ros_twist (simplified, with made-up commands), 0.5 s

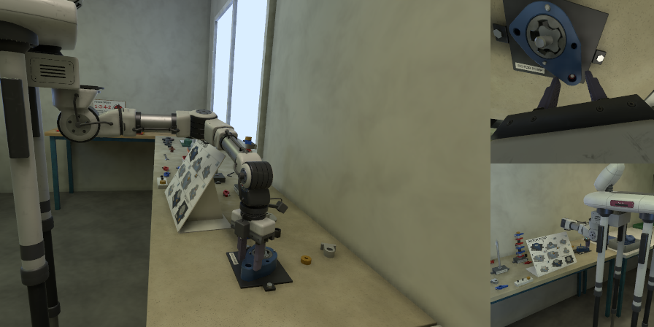R 588 -429 55, 0 0 -100, 21 -98 0, 48. Base. Camera 214 -986 456, 51 83 -22, 86 -50 7

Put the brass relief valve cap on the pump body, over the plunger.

twist: {linear: {x: -0.029, y: 0.067, z: 0.170}, angular: {x: 0.00, y: 0.00, z: 0.16}}
gripper: {position: 0.048}
cmd_vel: {linear: {x: 0.000, y: 0.000}, angular: {z: 0.000}}
